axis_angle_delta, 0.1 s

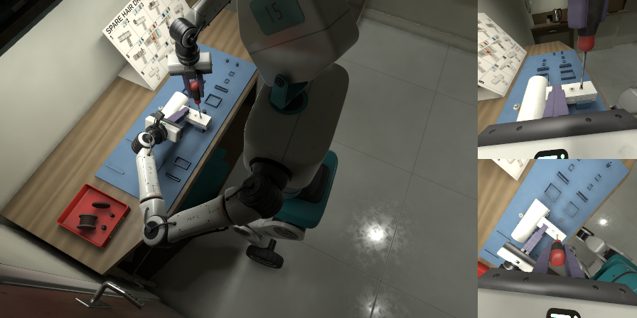R 391 -71 221, 0 0 -100, -90 -44 0, 29. L 453 -67 85, -7 -89 -45, -100 8 0, 0. Base. Camera 3 500 1091, 16 -41 -90, -93 -37 0

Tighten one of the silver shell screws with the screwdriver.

right position: 0.0 0.0 0.6; rotation: 0.00 0.00 1.00 2.0; gripper: 0.0
left position: 0.0 0.0 -0.3; rotation: 0.92 0.38 0.04 0.4; gripper: 0.0
base: 0.0 0.0 0.0
